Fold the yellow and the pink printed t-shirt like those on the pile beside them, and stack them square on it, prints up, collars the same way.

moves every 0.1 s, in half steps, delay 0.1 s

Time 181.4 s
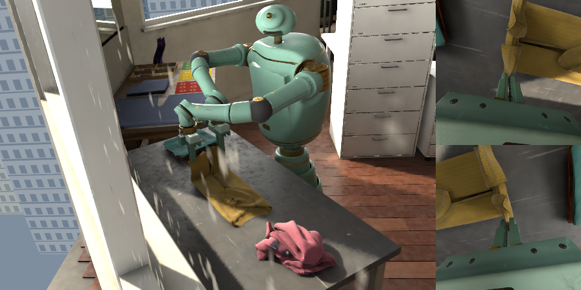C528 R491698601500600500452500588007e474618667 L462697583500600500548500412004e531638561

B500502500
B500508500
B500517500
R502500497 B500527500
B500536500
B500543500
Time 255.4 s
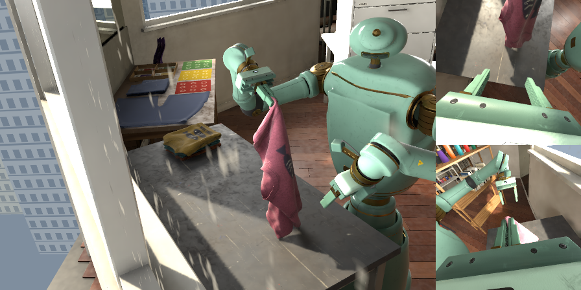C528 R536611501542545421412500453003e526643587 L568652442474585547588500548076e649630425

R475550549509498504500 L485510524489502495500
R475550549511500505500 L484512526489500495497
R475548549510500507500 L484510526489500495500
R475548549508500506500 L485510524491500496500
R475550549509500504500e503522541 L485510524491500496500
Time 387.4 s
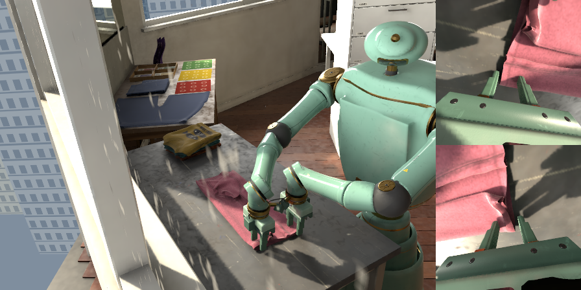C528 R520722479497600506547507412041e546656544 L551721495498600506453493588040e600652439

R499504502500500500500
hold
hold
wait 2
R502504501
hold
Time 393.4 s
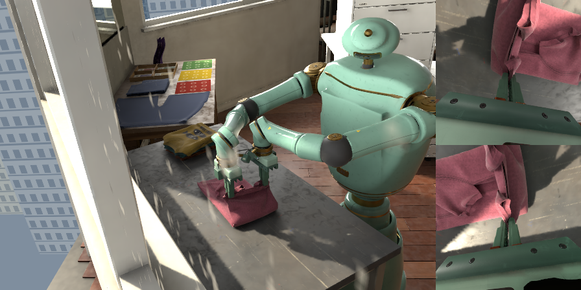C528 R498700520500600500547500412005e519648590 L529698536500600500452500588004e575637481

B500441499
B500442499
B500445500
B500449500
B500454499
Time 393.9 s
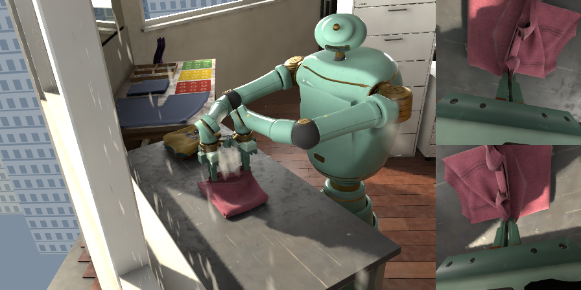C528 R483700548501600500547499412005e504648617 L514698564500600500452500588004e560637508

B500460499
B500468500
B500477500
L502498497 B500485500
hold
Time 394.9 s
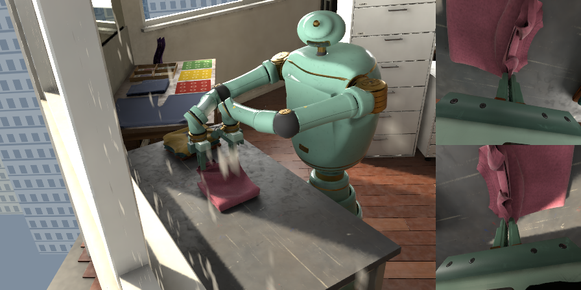C528 R473700567501600500547500412005e494648636 L504698582500600500452500588004e550637527

hold
R497516508494500498500 L497516508494500498500
R492534514489500495500 L492534514489500495500
R490542517486500492500 L489542519486500492500
R490542515485500494500 L490540517486500492500
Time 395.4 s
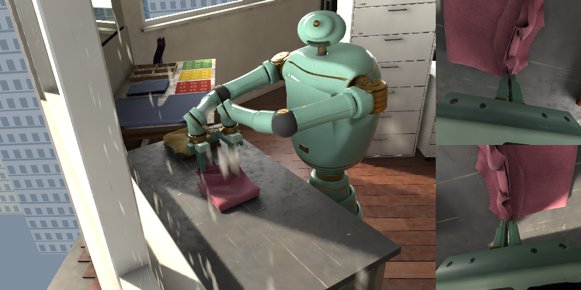C528 R472703568502600496547495412005e495651639 L503702584503600496453505588004e549639532

R493540510486500495500 L495540511488500496500
R498540506489500495500 L499540504490500497500
R499540502491500496500 L500540503491500496500
R499536502492500497513 L499536502491500496514
R499520504 L499520504
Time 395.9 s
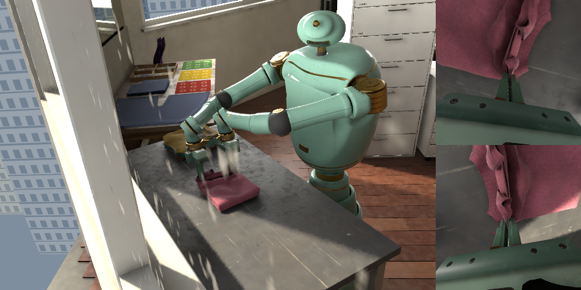C528 R470715571508599485547483413005e496659644 L501713586508599485453517587004e548644545

R498502506500500500528 L498502506502500501532
R498494506502500501500 L497494508503500502500
R498492506503500502518 L497494508503500502540
R497494508503500502500 L497494508503500502523
R497494508503500502518 L497494505503500502527
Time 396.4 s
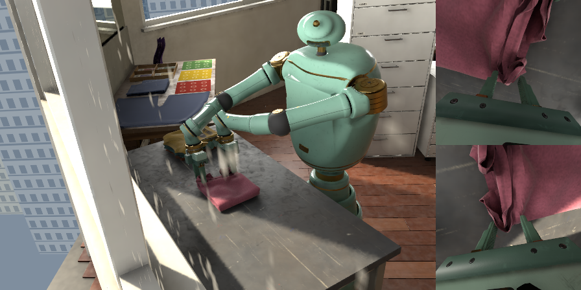C528 R470717572508599485547483413054e497660646 L500715588508599485453517587044e548646548

R497492508503500502500 L497492508503500502500
R497490508505500503494 L497490508505500503495
R499478504508500503500 L498478506507500505500
R500466500509500504494 L499466502509500504494
R503460500511500505500 L500460500511500505500
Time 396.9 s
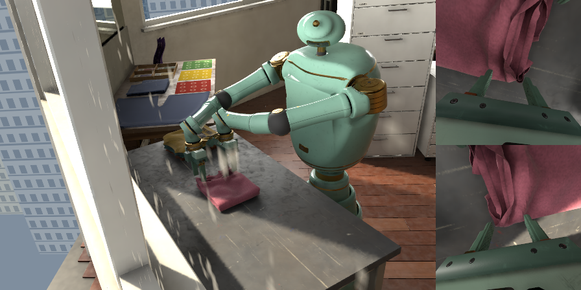C528 R469714574506599489547488413066e496658646 L499712590506599489453512587066e548644546

R503458500513500506495 L502460501511500505495
R503458500511500505500 L502458501511500505500
R503462500511500505500 L500462503511500505500
R501474498 L500476500
hold
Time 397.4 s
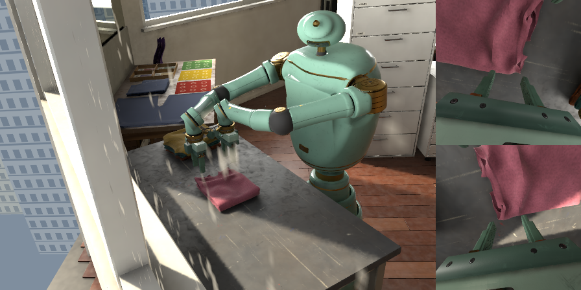C528 R469703574500600499547499412056e494651642 L499702590500600499453501588055e548639537

L500498503
hold
hold
B500508500
B500523501
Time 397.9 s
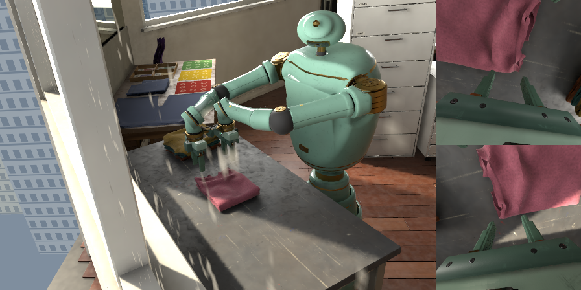C528 R469702573500600500547500412056e494650641 L499701590500600500452500588055e548639537

B500537501
B500546501
B500548501
B500544501
L500500503 B500534500
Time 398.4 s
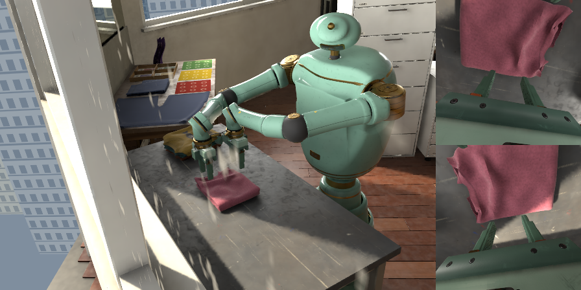C528 R478702555500600500548500412056e503650624 L509701572500600500452500588055e557639519

B500519500
hold
hold
L500498503500500500500
L502498497
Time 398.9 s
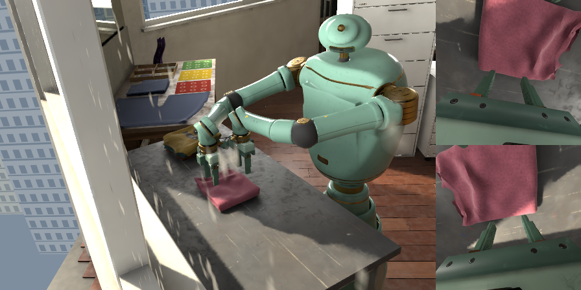C528 R482702548500600500548500412056e507650616 L513701565500600500452500588055e562639511

hold
hold
R502500497500500500495 L502500497500500500495
R519508469 L519508469
R536518442500500500496 L537518438500500500495
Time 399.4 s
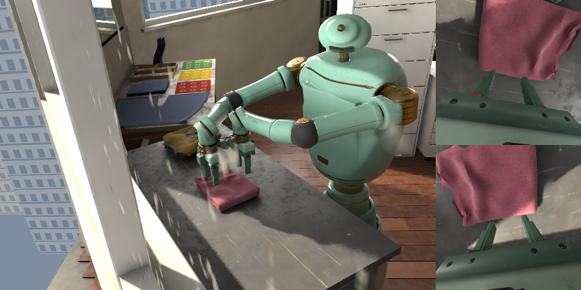C528 R483702547500600500548500412051e507650615 L513701564500600500452500588051e562639510

R545522429 L544524424
R542520434 L543522430
R525512461 L527514458
R508504489 L510504485
hold
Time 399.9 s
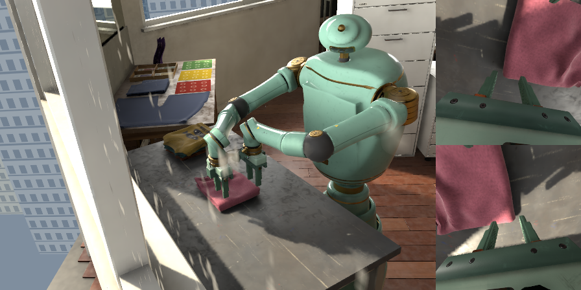C528 R492707532500600501548500412047e512652602 L522706548499600500452499588046e568641493

hold
R501498498 L501498498
hold
L501498498
L501498498
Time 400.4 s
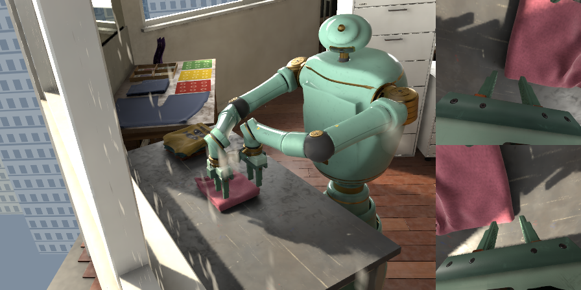C528 R492707532500600500548500412047e512652602 L522706548500600500452500588046e568641492

hold
L501500498
hold
hold
R505522496 L501522498
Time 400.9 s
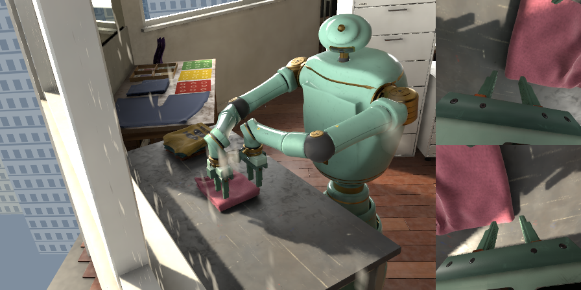C528 R492707532500600500548500412047e512652602 L522706547500600500452500588046e568641492

R507546493 L503546495
R505548493 L502548497
R502540497 L501538498
R500534500 L502534501
R502532501 L502532501
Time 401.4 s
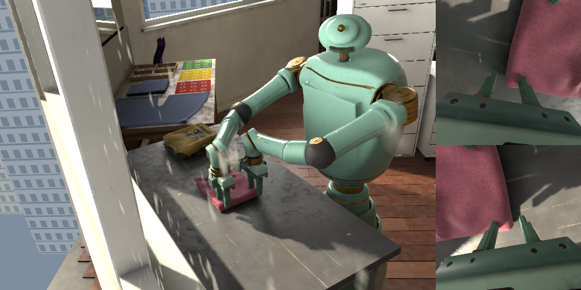C528 R493718531500600500548500412047e515657600 L522716546500600500452500588046e569647493

R501518498 L502520501
hold
hold
hold
R500500503500500500493 L500500500500500500493
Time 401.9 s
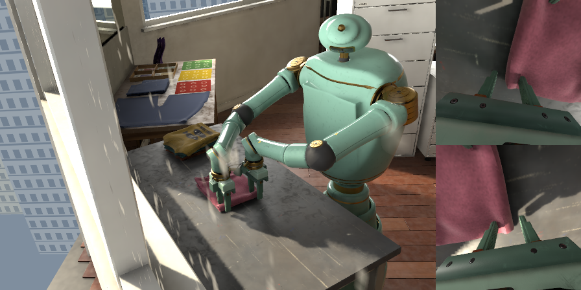C528 R493721531500600500548500412047e516659599 L523719547500600500452500588046e570650494

hold
hold
R501500498
R501500498500500500493 L503500500500500500494
hold
hold
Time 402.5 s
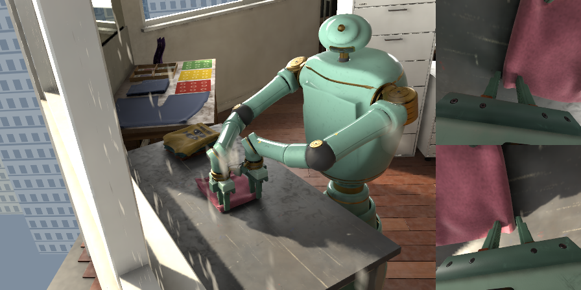C528 R493721531500600500548500412033e516659599 L523719547500600500452500588033e570650493

R500498500500500500494 L500500500500500500493
hold
hold
hold
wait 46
R502500501497500500490 L502500501498500499490
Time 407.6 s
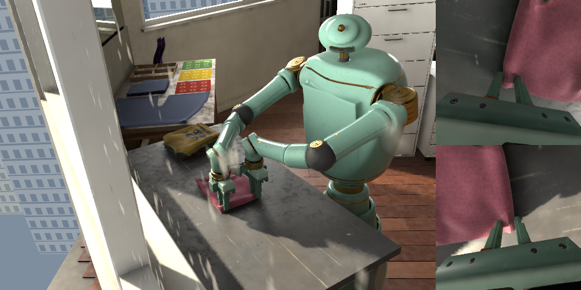C528 R493721531500600501548500412027e516659599 L523720547500600500452500588026e570650493

R502500501497500500490 L502500501498500499490
R500500500500500500500 L500500500500500500490
R501500498500500500503 L501500498500500500503
R501500498500500500500
hold
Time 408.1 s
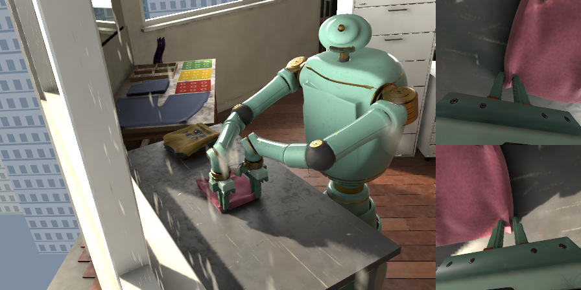C528 R493721531500600500548500412020e516659599 L523719546500600500452500588020e570650494

hold
R502500501500500500490 L500500500500500500490
R502500501500500500490 L500500500500500500490
hold
hold
R501500498500500500496 L502500501500500500496
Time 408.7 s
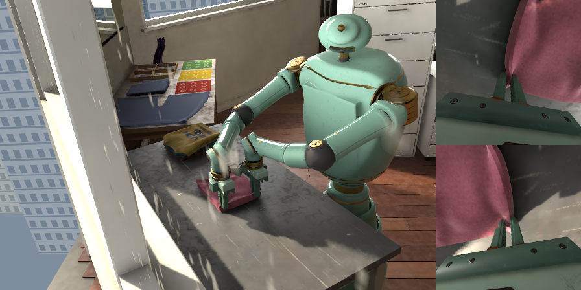C528 R493721531500600500548500412011e516659600 L522719547500600500452500588011e570650494

R500500500500500500504
hold
R500500500500500500490 L500502500500502500495
L500502500500502500495
L502500501500500500500
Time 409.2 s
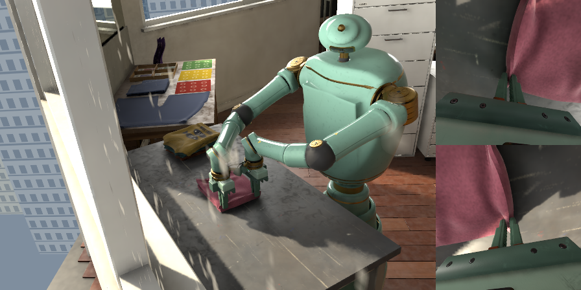C528 R493721531500600500548500412008e516659599 L522719547500600500452500588007e570650494

R503502500
hold
hold
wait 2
R500486500 L500486500
R500472503 L499472502
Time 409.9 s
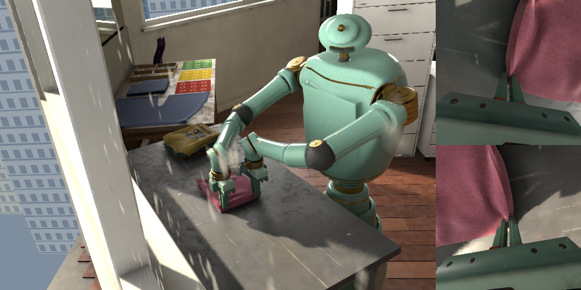C528 R493721531500600500548500412006e516659599 L523719547500600500452500588007e570650494

R499464504 L498464503
R499462504 L499462504
R497454505 L498454506
R498446506 L495446507
R497442508 L497442508
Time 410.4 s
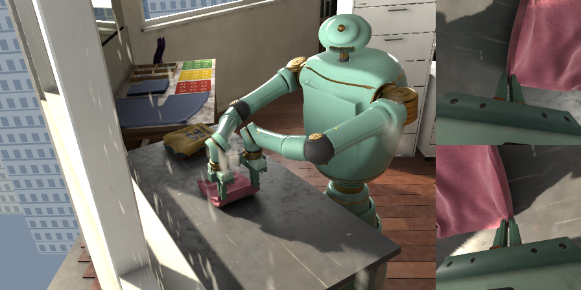C528 R492710532500600500548500412006e513655602 L522708548500600500452500588006e568643493

R497442510 L497442508
R499442509 L497442508
R497442508 L497442508
R497442508 L497442508
R498440506 L497442508e497468505
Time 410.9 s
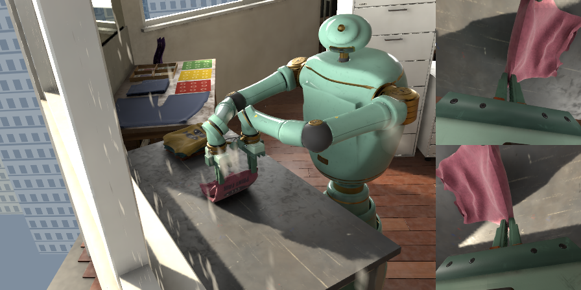C528 R491694534500600500548500412006e509647604 L521693550500600500452500588006e566633494

R500438503500502500500 L500438500500502500500e501468498
R504434498500506500500 L506436492500506500500
R506434495501506498500 L508434486500506500500
R505434493501506498500 L509434484500506500500
R505432493500508500500 L508432486500506500500
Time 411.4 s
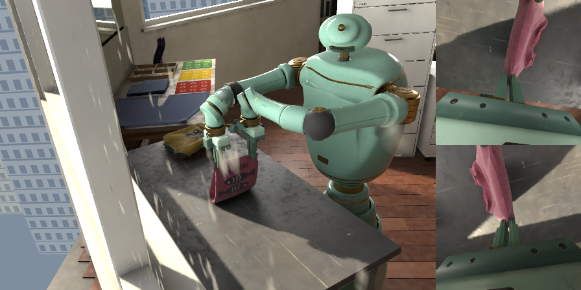C528 R491677534500600500544500410006e508636604 L522676548500600500456500590006e567623492

R506432495500508500500 L508432489500506500500
R506434495502506501500 L509434487498508499500
R505438493500508500500 L508436486500510497500
R502450497500514500500 L504450481498514499500
R500466503498522499500 L502466477498522499500e507492490
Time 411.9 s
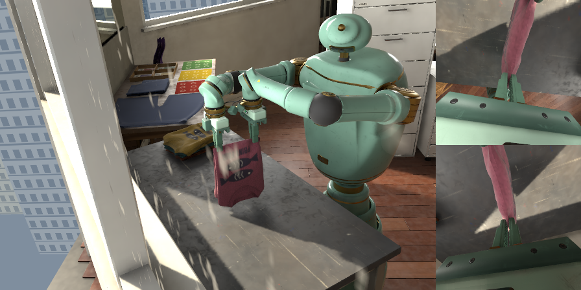C528 R492660532500600500537500407006e508623601 L523658544500600500463500593006e570610490

R498474506498526499500 L503474475498526499500e506500487
R498474506497528500500 L503476475498526499500e506500487
R499472504497528500500 L503474475497526500500
R499472504497526498500 L503474475497528500500
R498472506497526498500 L503474475496528499500
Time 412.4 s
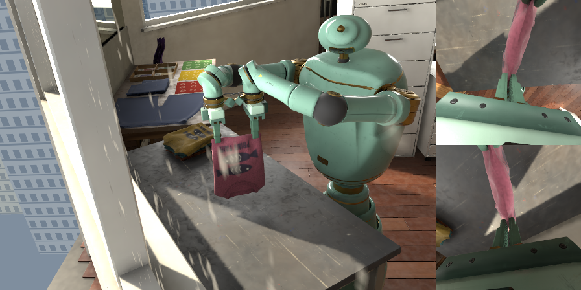C528 R491652533500600497514498401006e508617602 L524651537500600498486502599006e572609487

R498474506497526500500 L503474475496526499500
R498474506497526500500 L501472474496526499500
R499476504497526500500 L501474474498526499500
R498480503494528501500 L494480474496526499500
R497484500493528503500 L485484472493528503500
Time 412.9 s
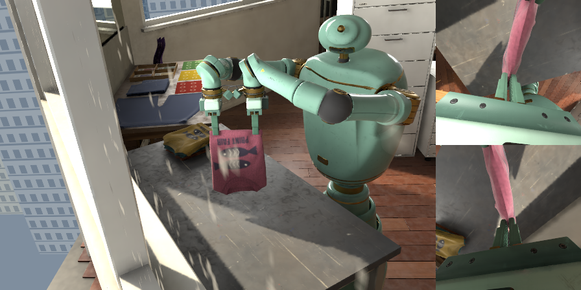C528 R491646534499600495489494401006e509611605 L524644530499600495511505599006e575606484

R497484500493528503500 L481486474492528504500
R497486500493528503500 L481488474492528504500
R497486500492528504500 L481488474492528504500
R497486500492528504500 L480486473492528504500
R496486502494528505500 L480486473492526504500
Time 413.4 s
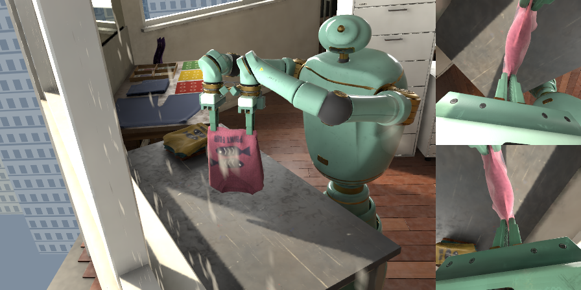C528 R489642534493599489464487408006e508608608 L519641523494599489536512592006e575607484

R497486500494528505500 L482486473491528506500e503500495
R497486500492526504500 L482486473491528506500e507494493
R496486502492526504500 L481484474494528505500e503498495
R496486502492528504500 L480486473494526505500e501504496
R497486500493528503500 L480486473492526504500e501510496
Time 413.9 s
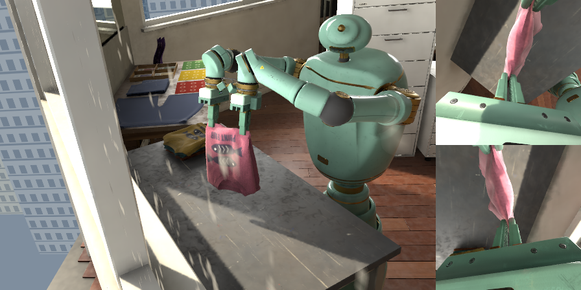C528 R488639535485598485443479421006e508605612 L513637516486598485558520579006e575608483

R497484500493528503500 L481486474492528504500
R496486502492528504500 L483486476492528504500
R496486502492528504500 L481486474492528504500e505504493
R498486503492526504500 L482488477492526504500
R499490502496516502500 L489490487495516504500
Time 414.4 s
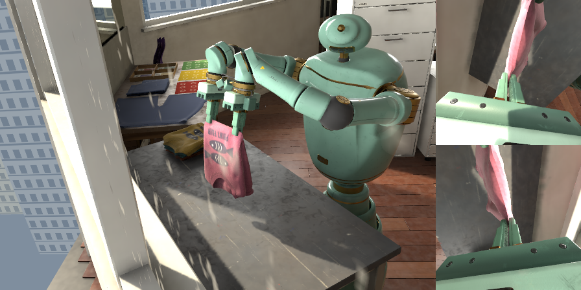C528 R487635535478596483425472440006e509601614 L508634508478596483575528560006e575610481

L498496496
hold
hold
hold
hold
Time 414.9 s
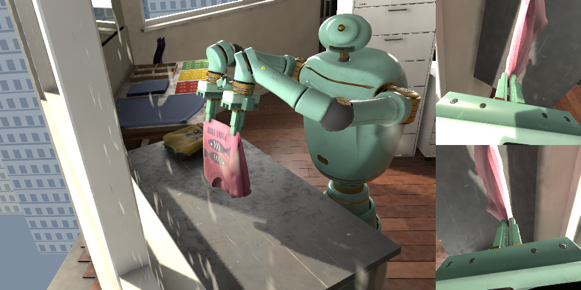C528 R486635535477596483423471443006e509600614 L507633507476596483577529557006e575611481

R503498500 L500498503
hold
hold
L503500502
hold
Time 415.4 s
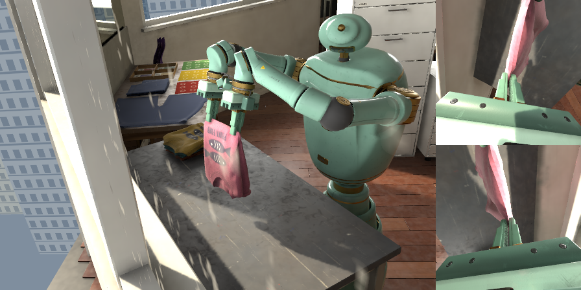C528 R487635535477596483423471443006e509600614 L507633507476596482577530557006e575611481

hold
L500498500
hold
L502498501
hold
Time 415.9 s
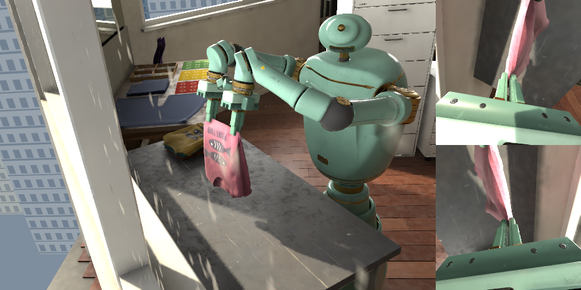C528 R487635535477596483423471443006e509600614 L507633507476596482577529557006e575611481

hold
hold
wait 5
B500499500
B500494500
B499487500
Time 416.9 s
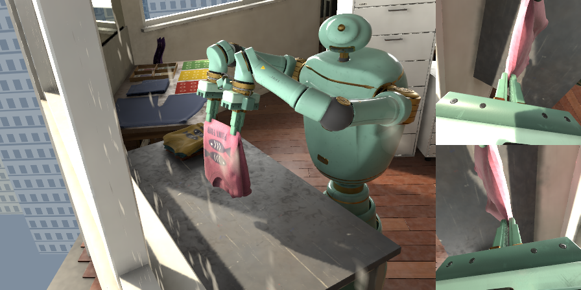C528 R487635535477596483423471443006e509600614 L507633508476596483577529557006e575611481

B499481500
B499476500
B498470500
B498465500
R502498504 B498460500
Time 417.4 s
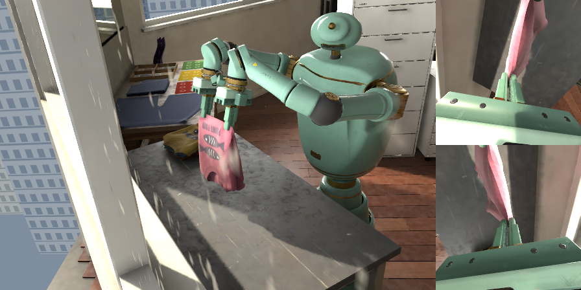C528 R481635546477596483423471443006e505600624 L501633519476596483577529557006e570611491

B498456500
B497451500
B497447500
B497445500
B497442500
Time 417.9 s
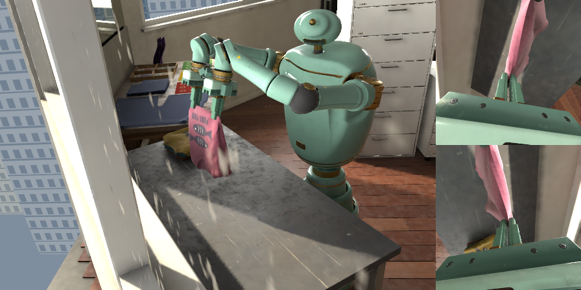C528 R470635570477596483423471443006e494600647 L490633543476596483577530557006e560611514

B497440500
B496439500
B496438500
B497438500
B497438500
